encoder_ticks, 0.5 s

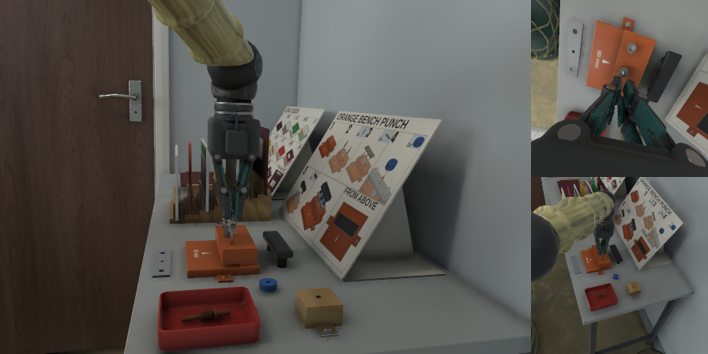R joints 129 20 54 103 -56 -66 -32, 699 12 109, 0 0 -100, 100 9 0, 7. Torso joints 414. Camera 673 -664 287, 12 98 -18, 99 -11 3
3511,2277,2664,3215,1411,1293,1684,7,414

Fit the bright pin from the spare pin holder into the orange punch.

3505,2273,2656,3220,1404,1306,1688,0,414
